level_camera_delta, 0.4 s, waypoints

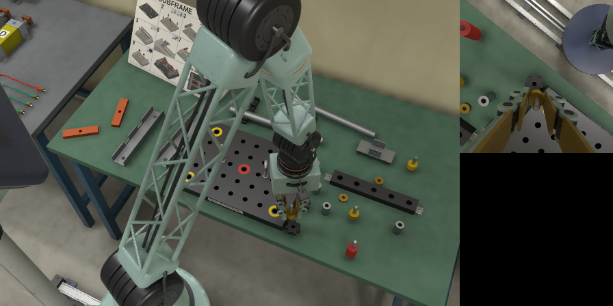R 125 1268 682, 2 100 -2, -100 2 -8, 28. Base. Camera 1368, -3 82 57, 100 4 0

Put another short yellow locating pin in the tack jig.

R459513537502500502490 B500500500
